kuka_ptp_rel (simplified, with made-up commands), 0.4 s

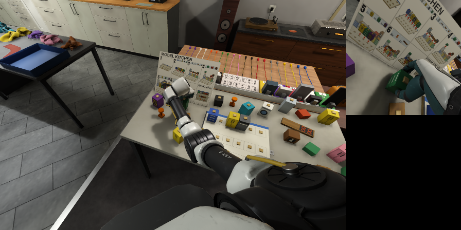R joints 38 6 55 -23 -67 49, 617 -356 62, 0 0 -100, 67 -74 0, 47, tips 15 16 125, 23 78 126, 6 78 125, -10 40 60, -21 39 54. Torso joints 443. Base. Head -24 50. Camera 62 -34 695, 58 -26 -77, -41 -91 0

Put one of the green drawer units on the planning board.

PTP_REL {A1 -0.94, A2 1.15, A3 8.07, A4 4.60, A5 -3.75, A6 -8.44}
GRIP(32.0)
SET_ring({ring_x -0.3, ring_y 1.2, ring_z -2.2})
SET_little({little_x -0.6, little_y 0.6, little_z -2.0})
